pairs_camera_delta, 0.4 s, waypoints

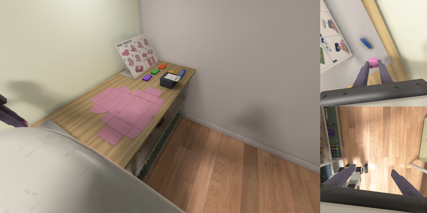R 443 204 160, 0 70 72, 77 45 -44, 128. L -663 79 534, -3 66 75, -64 -59 49, 31. Base. Head 30 46. Camera 564, 0 -70 -72

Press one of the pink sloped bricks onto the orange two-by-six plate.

R: position x=+0 y=+0 z=+0 | L: position x=+4 y=+6 z=-17 rotation rx=-3.2 ry=+10.0 rz=+8.9 grip=-30 | base forward=+0 left=+0 turn_left=+0.0 | head pan=-0.1 tilt=+0.0
